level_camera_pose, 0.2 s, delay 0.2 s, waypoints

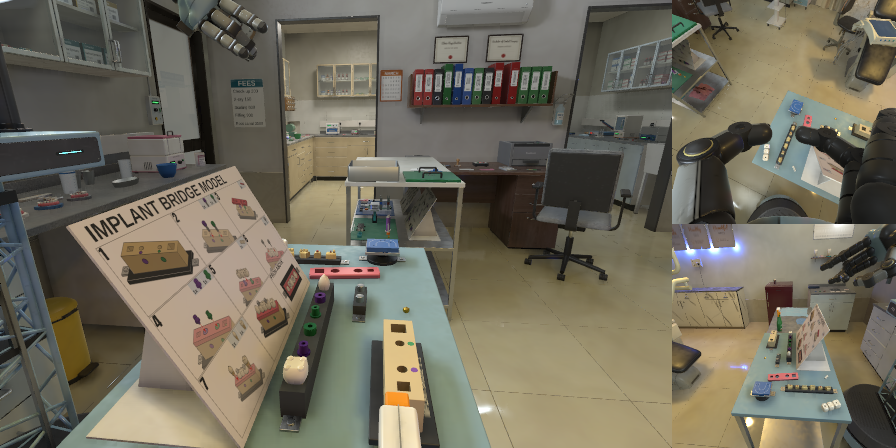R -185 -132 890, 73 66 17, 25 -3 -97, 28, tips 0 -27 158, 30 122 160, 0 24 160, -30 121 161. Camera 1224, 0 29 96, 100 1 0
R454467472573566517525497403028t500500500i500500500m500500500r500500500

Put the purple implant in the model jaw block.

R459471472571568519528497404028i500503497r500503497
